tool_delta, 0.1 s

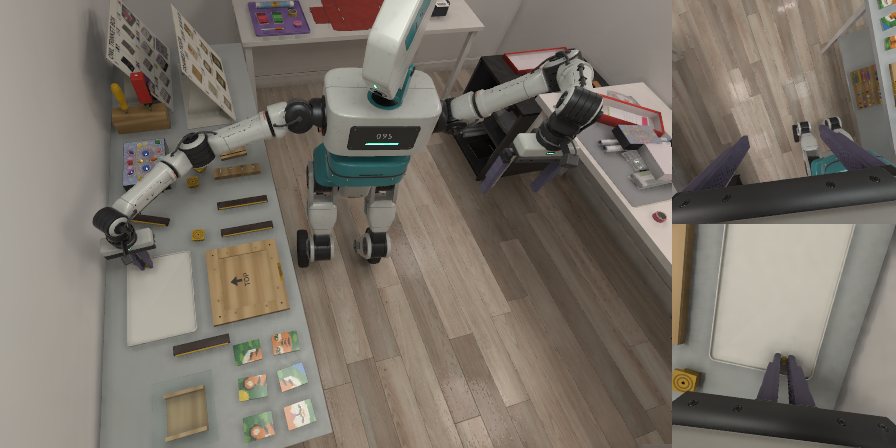R -485 1104 483, 0 100 0, -94 0 -34, 13. L 516 696 560, 0 100 0, -99 0 -10, 128. Base. Camera 1121, 9 85 52, 99 -10 0

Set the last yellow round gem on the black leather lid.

R499500481500500500497 B500500500
